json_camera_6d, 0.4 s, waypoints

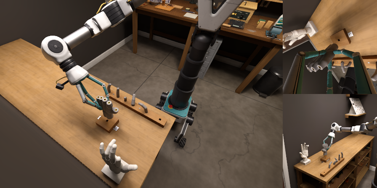R -181 53 613, 50 77 40, 11 -52 85, 28, tips 0 -20 198, 16 11 198, -19 11 199. Base. Camera 653, 3 -65 -76
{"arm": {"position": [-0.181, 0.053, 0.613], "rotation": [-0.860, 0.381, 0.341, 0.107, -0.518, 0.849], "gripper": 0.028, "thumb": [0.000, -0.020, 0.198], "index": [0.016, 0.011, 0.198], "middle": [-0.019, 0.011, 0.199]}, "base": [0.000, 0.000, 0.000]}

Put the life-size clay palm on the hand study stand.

{"arm": {"position": [-0.199, 0.066, 0.628], "rotation": [-0.862, 0.380, 0.335, 0.105, -0.514, 0.851], "gripper": 0.013, "thumb": [-0.001, -0.003, 0.193], "index": [-0.010, 0.000, 0.188], "middle": [0.010, -0.007, 0.186]}, "base": [0.000, 0.001, 0.000]}
